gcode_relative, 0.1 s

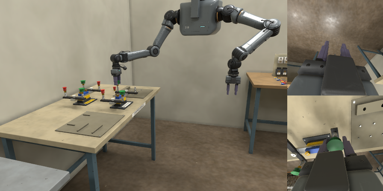R 523 -504 145, 0 1 -100, -97 -26 0, 48. L 301 371 119, 0 0 -100, 30 -96 0, 41. Base. Camera 1864 683 544, -79 -54 -28, -56 83 -3

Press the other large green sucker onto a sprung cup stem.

T1 G91 G1 X0.0 Y-0.1 Z-2.4 A0.0 B0.0 C0.0 S36.3
